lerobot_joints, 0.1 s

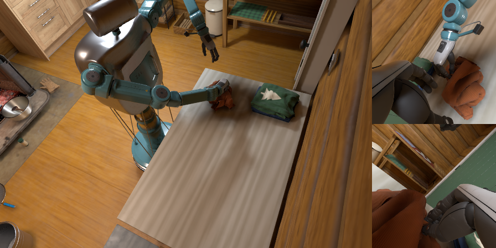R joints 65 -17 -94 31 129 -25 -70, 489 231 79, 8 35 -93, 19 91 36, 0, tips 16 38 125, 22 51 126, 6 52 126. L joints 12 102 -27 137 64 -35 33, 360 320 223, 0 0 -100, -91 42 0, 60, tips 15 -9 124, 21 -84 125, 4 -85 125. Torso joints 371. Base. Camera 824 -700 1223, -32 45 -83, 90 43 -11
{"right_j1.pos": 65.3, "right_j2.pos": -17.3, "right_j3.pos": -93.6, "right_j4.pos": 30.6, "right_j5.pos": 128.8, "right_j6.pos": -25.3, "right_j7.pos": -70.2, "right_grip.pos": 0, "right_thumb_x.pos": 15.8, "right_thumb_y.pos": 37.8, "right_thumb_z.pos": 124.8, "right_index_x.pos": 22.0, "right_index_y.pos": 51.4, "right_index_z.pos": 125.7, "right_middle_x.pos": 6.0, "right_middle_y.pos": 52.2, "right_middle_z.pos": 125.8, "left_j1.pos": 12.1, "left_j2.pos": 101.9, "left_j3.pos": -26.8, "left_j4.pos": 136.9, "left_j5.pos": 63.9, "left_j6.pos": -34.8, "left_j7.pos": 32.7, "left_grip.pos": 62, "left_thumb_x.pos": 15.2, "left_thumb_y.pos": -9.4, "left_thumb_z.pos": 124.5, "left_index_x.pos": 20.8, "left_index_y.pos": -83.9, "left_index_z.pos": 125.4, "left_middle_x.pos": 4.2, "left_middle_y.pos": -84.5, "left_middle_z.pos": 125.4, "t1.pos": 371.0, "forward.pos": 0.0, "left.pos": 0.0, "turn_left.pos": 0.0}

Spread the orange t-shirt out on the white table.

{"right_j1.pos": 66.4, "right_j2.pos": -16.0, "right_j3.pos": -95.5, "right_j4.pos": 33.9, "right_j5.pos": 128.0, "right_j6.pos": -23.5, "right_j7.pos": -66.6, "right_grip.pos": 0, "right_thumb_x.pos": 19.8, "right_thumb_y.pos": 74.7, "right_thumb_z.pos": 105.8, "right_index_x.pos": 18.1, "right_index_y.pos": 27.4, "right_index_z.pos": 112.5, "right_middle_x.pos": 5.3, "right_middle_y.pos": 40.4, "right_middle_z.pos": 119.0, "left_j1.pos": 12.1, "left_j2.pos": 101.9, "left_j3.pos": -26.7, "left_j4.pos": 136.9, "left_j5.pos": 63.8, "left_j6.pos": -34.9, "left_j7.pos": 32.7, "left_grip.pos": 62, "left_thumb_x.pos": 15.2, "left_thumb_y.pos": -9.6, "left_thumb_z.pos": 124.5, "left_index_x.pos": 20.8, "left_index_y.pos": -84.2, "left_index_z.pos": 125.1, "left_middle_x.pos": 4.2, "left_middle_y.pos": -84.1, "left_middle_z.pos": 125.4, "t1.pos": 371.0, "forward.pos": 0.0, "left.pos": 0.0, "turn_left.pos": 0.0}
